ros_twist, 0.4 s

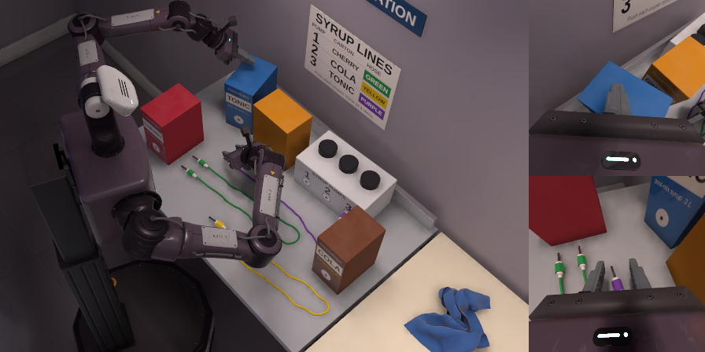R 435 169 66, -20 77 -61, 97 22 -3, 40. L 576 369 241, 70 -30 -64, -39 -92 0, 0. Base. Camera 20 -1035 1704, 24 53 -81, 93 -38 2

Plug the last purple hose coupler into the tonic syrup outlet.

right_twist: {linear: {x: 0.009, y: -0.066, z: 0.005}, angular: {x: 0.04, y: -0.05, z: 0.45}}
right_gripper: {position: 0.040}
left_twist: {linear: {x: 0.000, y: 0.000, z: 0.000}, angular: {x: 0.00, y: 0.00, z: 0.00}}
left_gripper: {position: 0.001}
cmd_vel: {linear: {x: 0.000, y: 0.000}, angular: {z: 0.000}}
